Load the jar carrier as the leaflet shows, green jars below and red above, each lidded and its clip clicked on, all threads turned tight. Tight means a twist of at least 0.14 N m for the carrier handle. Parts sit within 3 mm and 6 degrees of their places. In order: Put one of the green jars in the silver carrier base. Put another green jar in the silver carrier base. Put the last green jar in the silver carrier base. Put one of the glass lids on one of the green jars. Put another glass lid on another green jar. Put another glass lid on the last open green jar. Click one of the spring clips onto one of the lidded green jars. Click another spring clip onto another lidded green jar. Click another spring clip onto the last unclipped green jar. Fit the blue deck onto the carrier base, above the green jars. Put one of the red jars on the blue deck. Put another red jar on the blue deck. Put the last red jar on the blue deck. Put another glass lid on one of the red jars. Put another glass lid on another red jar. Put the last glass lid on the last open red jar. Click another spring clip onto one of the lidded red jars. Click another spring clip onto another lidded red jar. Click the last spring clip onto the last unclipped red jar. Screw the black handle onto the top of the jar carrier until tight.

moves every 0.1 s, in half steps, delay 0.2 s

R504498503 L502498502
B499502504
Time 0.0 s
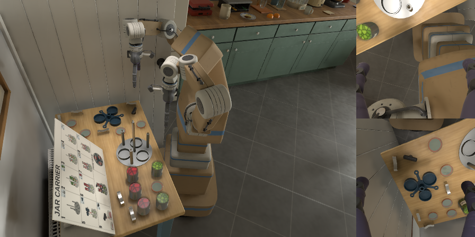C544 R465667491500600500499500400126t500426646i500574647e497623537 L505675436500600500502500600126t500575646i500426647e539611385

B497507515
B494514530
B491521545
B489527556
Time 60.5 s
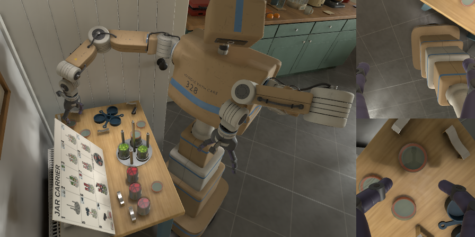C544 R382721464484598509543499590064t500459646i500540647e426626492 L553670373500600500421500561126t500575646i500426647e603583355

R489506502
R500500500
hold
hold
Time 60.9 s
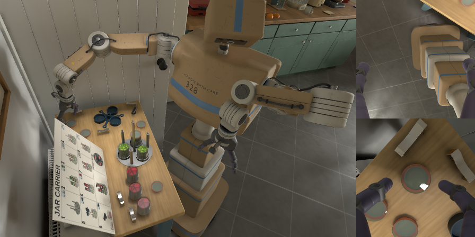C544 R377724465482598508542500591064t500459646i500540647e426628490 L553670373500600500421500561126t500575646i500426647e603584355

hold
hold
R506496499
hold
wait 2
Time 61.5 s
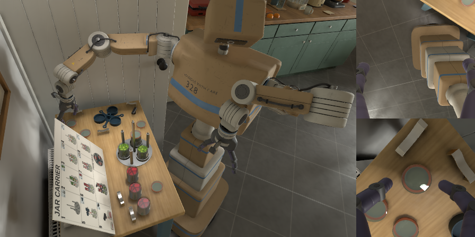C544 R378724464481598508542500591064t500459646i500540647e426628490 L553670373500600500421500561126t500575646i500426647e603584355

R506516503
R508534503
R506536503
R504526501
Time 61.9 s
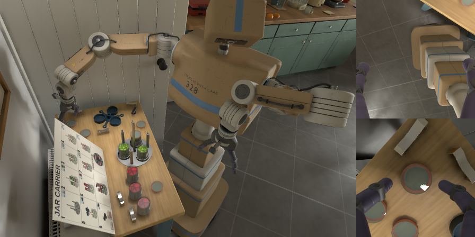C544 R378729465482598508542500591064t500459646i500540647e427631489 L553670373500600500421500561126t500575646i500426647e603584355

R504518501
R504514501
hold
hold
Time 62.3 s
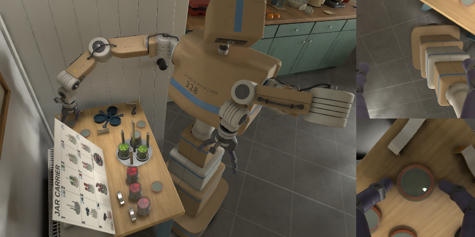C544 R378734465482598508542500591064t500459646i500540646e427634488 L553670373500600500421500561126t500575646i500426647e603584355

hold
Rt500505500i500495500
hold
Rt500505500
Rt500505500i500495500
Rt500505500i500495500
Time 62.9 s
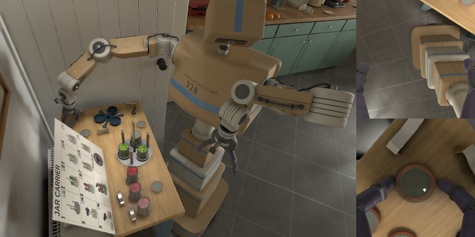C544 R378734465482598508542500591055t500465646i500536646e427634488 L553670373500600500421500561126t500575646i500426647e603584355

Rt500505500i500495500
Rt500501500i500499500
Rt500504499i500493499
Rt500508498i500486497
Rt500511497i500482496
R504492501500502500500
R506468499502512500500t500511498i500483497
R515440495500524500500
